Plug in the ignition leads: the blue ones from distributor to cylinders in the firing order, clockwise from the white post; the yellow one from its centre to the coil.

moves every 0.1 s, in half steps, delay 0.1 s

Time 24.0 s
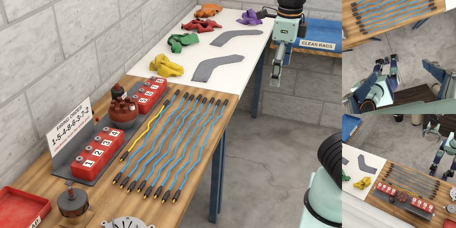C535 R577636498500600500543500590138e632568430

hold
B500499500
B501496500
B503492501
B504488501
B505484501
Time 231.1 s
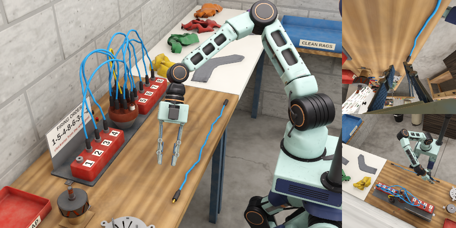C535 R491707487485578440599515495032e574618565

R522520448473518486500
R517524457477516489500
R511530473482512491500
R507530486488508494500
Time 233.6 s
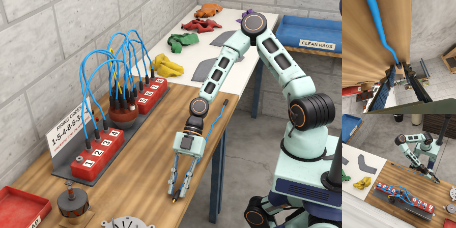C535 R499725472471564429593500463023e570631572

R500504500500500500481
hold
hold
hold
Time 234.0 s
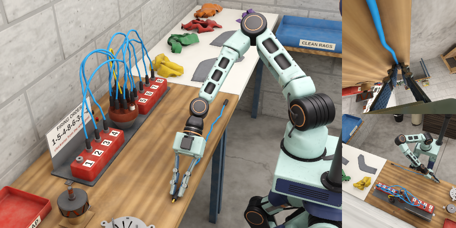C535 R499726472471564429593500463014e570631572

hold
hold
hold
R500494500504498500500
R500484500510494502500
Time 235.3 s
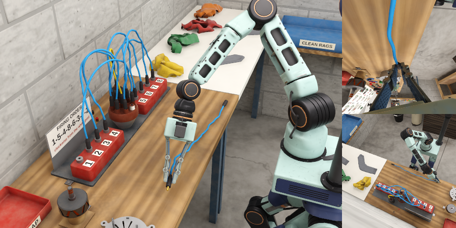C535 R492712474478581446597520490013e569610554

R450488517530480512500
R451488514530480512500
R451488514527478511500
R450486515527478511500
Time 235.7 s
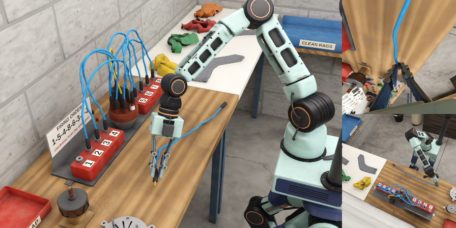C535 R480709478478590464595529515013e562605542

R450488517528480513500
R451488514530480512500e475502470
R451486514530478512500e469516486
R450486515529478511500e468522493
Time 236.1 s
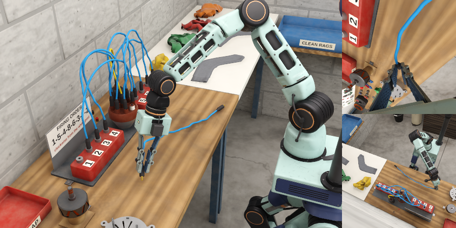C535 R470706481475594478589531533013e557605536

R451488514527478511500e470518488
R451488514528478513500e467526496
R451488514530478512500e460546514
R451488514527478511500e454566528
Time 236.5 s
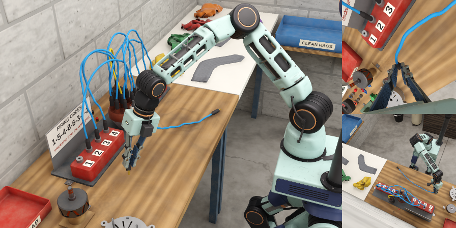C535 R458703485469595496578528557013e547614536

R459490512522482509500e458566529
R469492510518488509500e464566526
R476494505515488508500e461582530
R478494506514490507500e453620536
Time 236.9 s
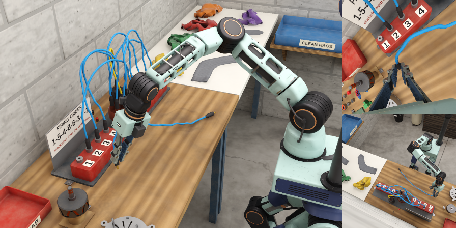C535 R450701487463593507568523569013e539630543

R485494509e464602526
R493498508e486544509
Re498508501
hold
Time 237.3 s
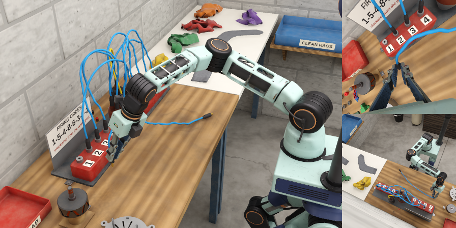C535 R447700489461592509566521572013e534643546

hold
hold
hold
hold
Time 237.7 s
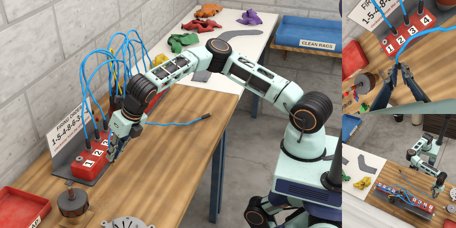C535 R447700489461591510566521572013e534643546

hold
hold
hold
hold
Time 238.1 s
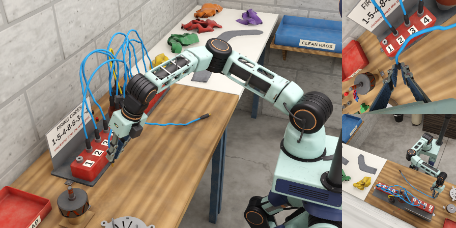C535 R447700489461591510566521573013e534643546

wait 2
R498500501e505482497
R498502501503500501500e510466493
R498500501e508474494
R500500500
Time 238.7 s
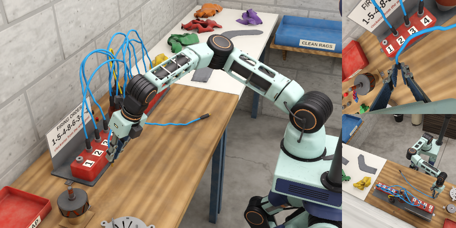C535 R447700489460591511566520573013e535639545

hold
hold
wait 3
R497484512
R493472523
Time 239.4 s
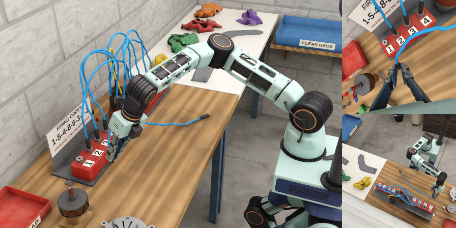C535 R447700489460591510566520573013e535638545

R497478517
R501490502
R502498495
R501504493
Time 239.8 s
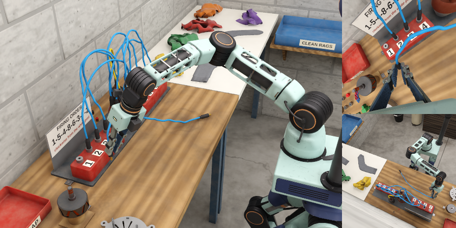C535 R447696492460591510566520573013e537637546

R501508493
R503510492
R504508494
R502506495
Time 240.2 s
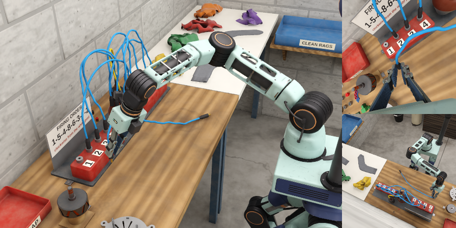C535 R447697490460591511566520573013e536637545

hold
hold
hold
hold
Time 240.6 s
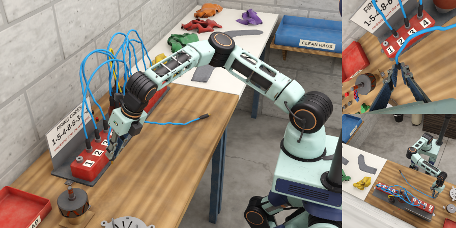C535 R447698489460591511566520573013e536637545

hold
hold
hold
R498490510
R494480516
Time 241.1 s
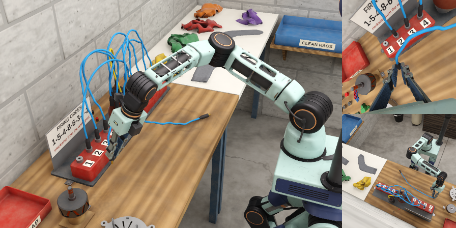C535 R447697490460591511566520573013e536637545

R498482510
R502492499
R502500495
R502504495
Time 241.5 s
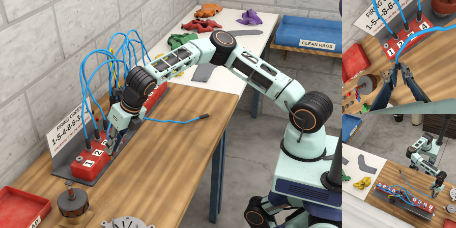C535 R447695491460591511566520573013e537636545

R501508493
R503510492
R503508492
hold
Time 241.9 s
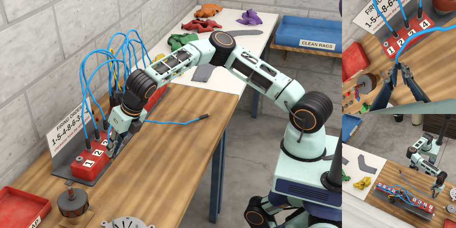C535 R447697490460591511566520573013e536636545

R499502498
R500502500
hold
hold
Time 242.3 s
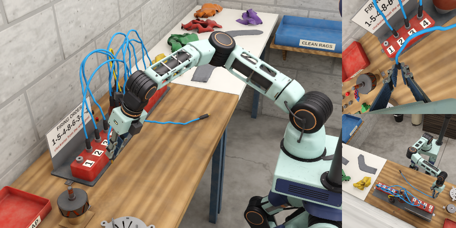C535 R447697489460591510566520573013e536636545

hold
hold
hold
hold
hold
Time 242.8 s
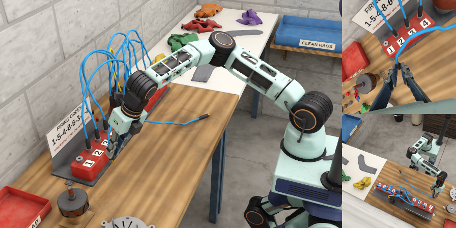C535 R447697489460591510566520573013e536636545

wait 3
R498490510
R496480515
R498482510
R500492500502500499500
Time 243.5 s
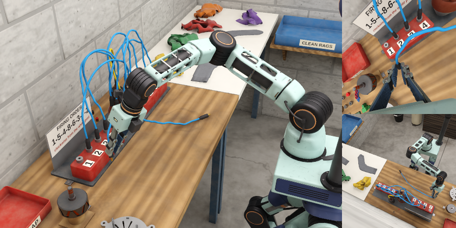C535 R447695491460591510566520573013e537636545

R500498496
R502502495
R504508494
R503510492
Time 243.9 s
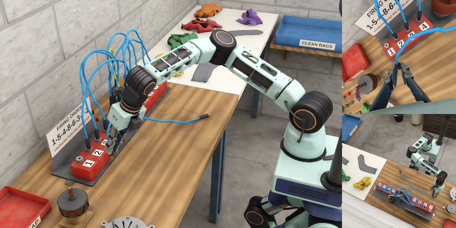C535 R447694491461591511566520573013e536635544

R502508495e503492496
R501504497e508486498
R500500500e504492498
Re502498499
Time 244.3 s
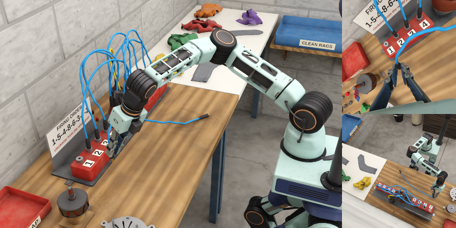C535 R448696489460591511566520573013e537634544

hold
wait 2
R500500500
hold
Re493520508
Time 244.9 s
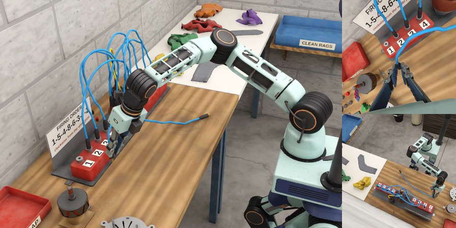C535 R447696490460591511566520573013e537633544

hold
hold
hold
Re505490497
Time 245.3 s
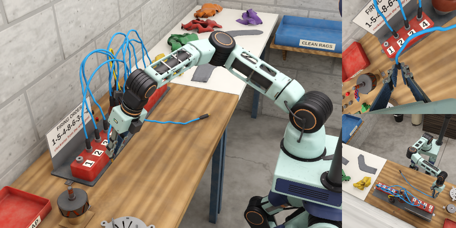C535 R447696490460591511566520573013e536636544

Re498508501
Re500500500
hold
hold
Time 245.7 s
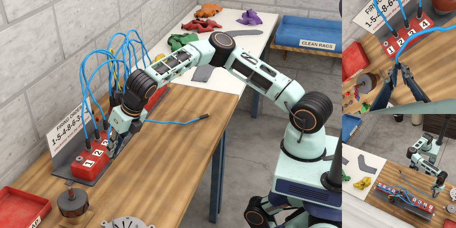C535 R447696490460591511566520573013e536635544

hold
Re495514503
Re502496499
Re501502502
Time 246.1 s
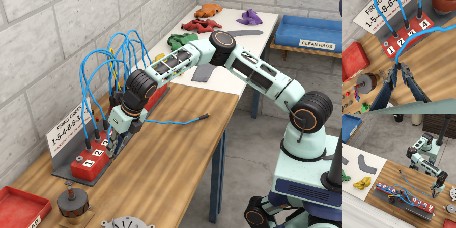C535 R448696490460591511566520573013e536636545

Re502498499
R500502500
hold
hold
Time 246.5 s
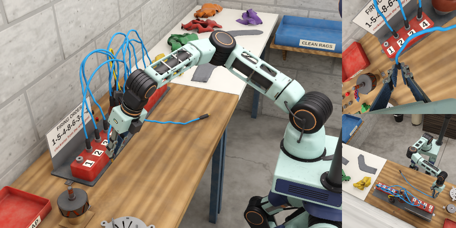C535 R448696489460591511566520573013e536635544

Re496514506
Re503496501
Re498504501
Re502496499
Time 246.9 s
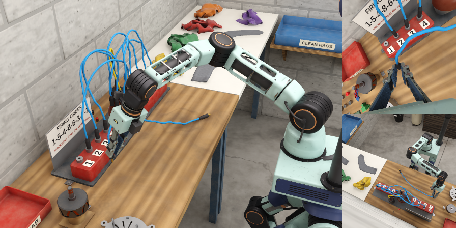C535 R447696490460591511566520573013e536636544

R498496505e512470492
R496484511e516464492
R496480511e510480498
R500488504e504492498
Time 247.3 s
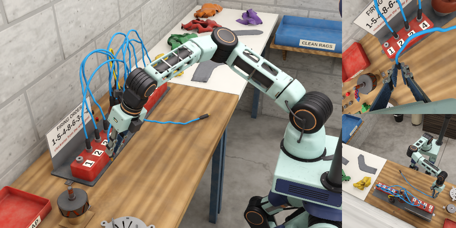C535 R447694491460591511566520573013e538631543

R503496496502498499500e499500498
R502500495e493510499
R502506495
R502512495
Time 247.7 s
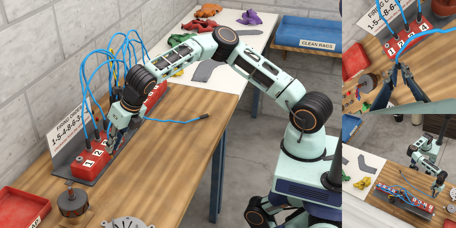C535 R447693490461591511565519573013e537632543

R504510494
R504506494e493522508
Re492528511
hold
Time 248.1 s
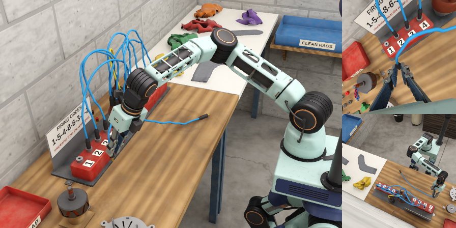C535 R448695489461591511565519574013e537634544

R500500500500500500500
hold
hold
hold
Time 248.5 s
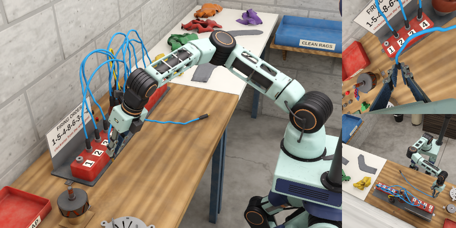C535 R448695489461591511565519573013e536635544

hold
hold
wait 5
R495490509e499506503
R493482514
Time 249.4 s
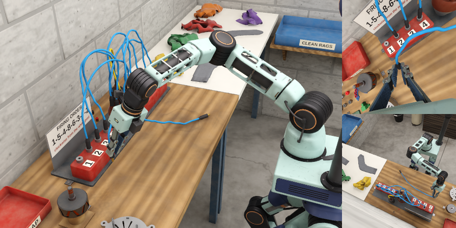C535 R448695489461591511565519573013e536635544

R497484508
R502492499
R502498495
R502504495
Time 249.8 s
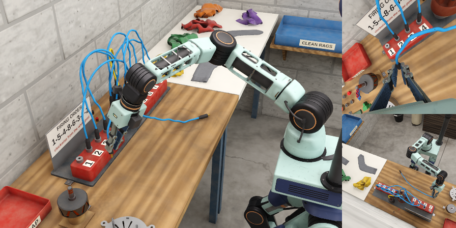C535 R447692491461591511565519573013e536635545

R504508494
R504510494
R502508495e496512502
R501504497e494522505
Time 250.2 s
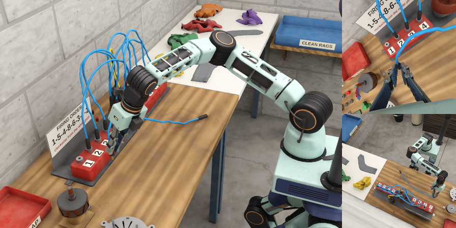C535 R448694490461591511565519573013e536636544

Re493518503
hold
hold
hold
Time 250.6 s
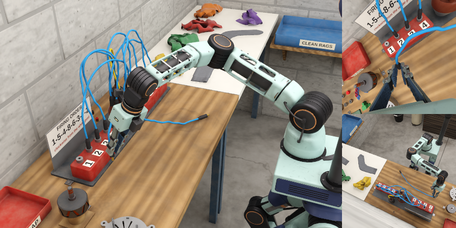C535 R448694489461591511565519573013e535639545

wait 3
R497492508e517454490
R495482513e521444488
R497480508500498500500e509476496
R500494500e500500500
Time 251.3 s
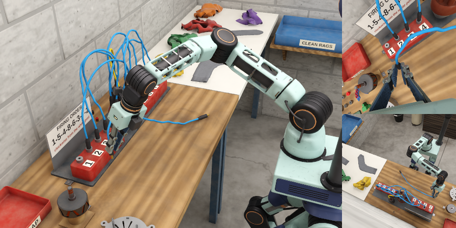C535 R448692491461591511565519573013e538632544

R501500497502500499500e498500496
Re500496496
hold
R500502500
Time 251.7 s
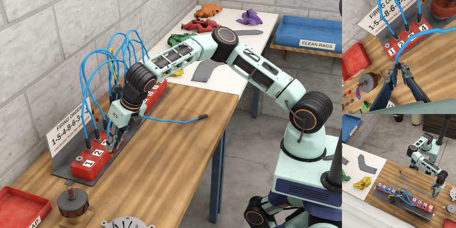C535 R448692491461591512565518574013e538632543

hold
hold
hold
hold
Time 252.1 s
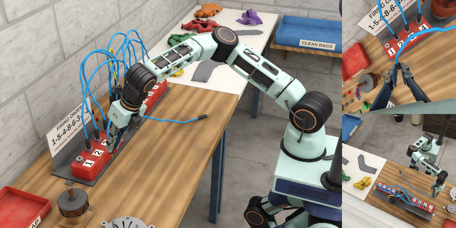C535 R448692491461591512565518574013e538632543

hold
hold
hold
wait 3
R498500501501496502500
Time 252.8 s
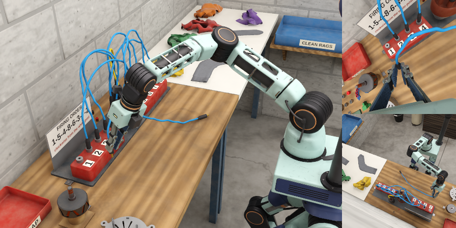C535 R448692491461591512565518574013e538632543

R495500503504492503500
R490502507507484506500
R486502509509476509500
R485504509511472510500
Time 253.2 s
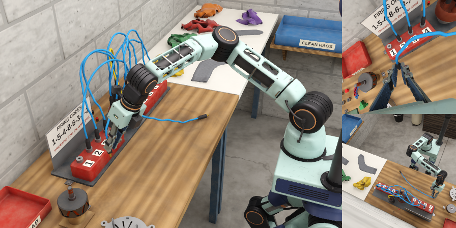C535 R446692492457590511557517580013e538632544

R483502510511470510500
R481504511511468510500
R482504513512468512500
R477504513512468512500
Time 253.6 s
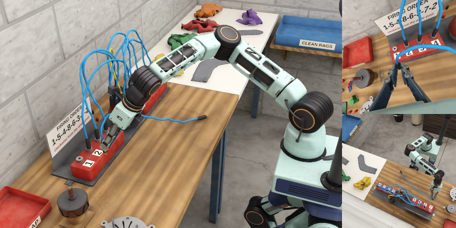C535 R442693494447584507533513593013e541633550

R474504515512468512500
R469506519511470510500
R466508521511470510500
R458508520511470510500
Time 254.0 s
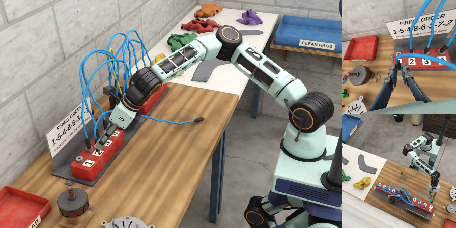C535 R436694498440580502512507599013e543635554

R452508516511474508500
R447510510508482507500
R444512502505488506500
R454514497504492505500
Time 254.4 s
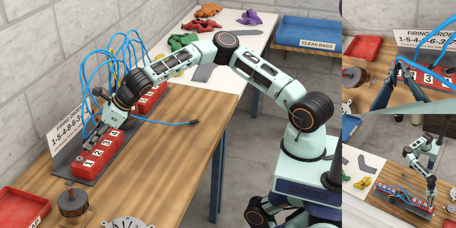C535 R425696501436577497495500600013e541641555

R470516497e486498480
R486512498501498502500e494490487
R496506500
R501504502
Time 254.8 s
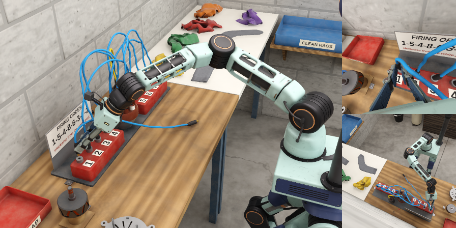C535 R419699500435576496492498600013e538642551

hold
hold
R500500500
hold
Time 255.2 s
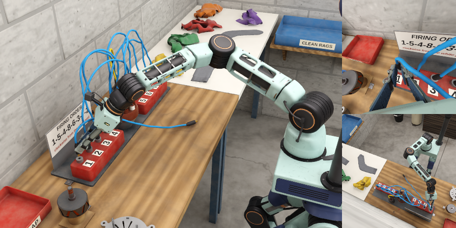C535 R419700500435576496492498600013e538642551

hold
hold
R500506500
R500514500501500497500
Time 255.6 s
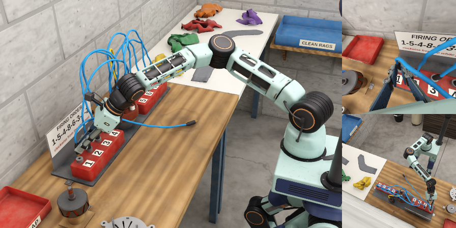C535 R419700500435576496492498600013e538642551

R499518498
R499516498
R502520499
R502528499500500496500
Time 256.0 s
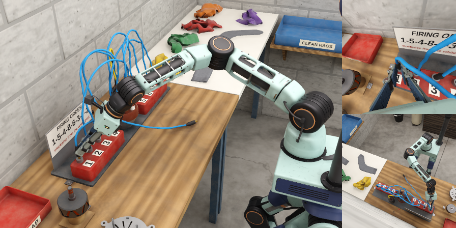C535 R419703500435576496492498600013e537643551

R502536499
R502544499500500491500
R503552501499500489500
R503562501500500487500
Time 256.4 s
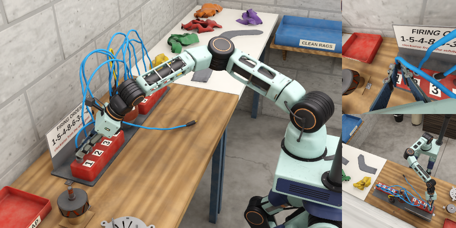C535 R419705500435576496492498600013e536644551

R504560500500500487500
R504552498
R502540499499500489500
R502526499500500491500
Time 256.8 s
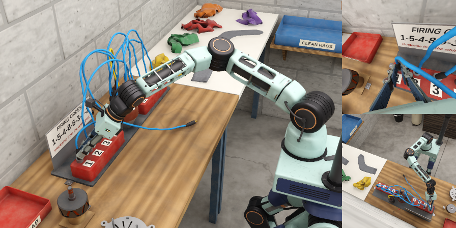C535 R419706500435576496492498600013e536645551

R500512500500500496500
R500500500499500498500
R500496500
hold
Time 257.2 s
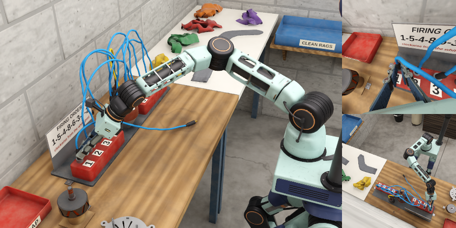C535 R419706500435576496492498600013e537644551

hold
R499496498500500500510
hold
hold
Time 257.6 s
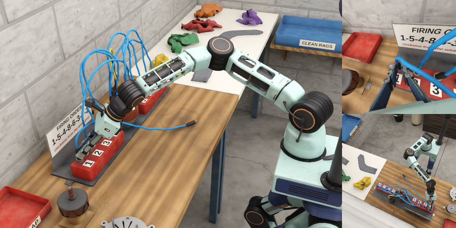C535 R419705500435576496492498600019e537644551

R501502502
R508500503
R521498503501500497500
R542492505504498494500
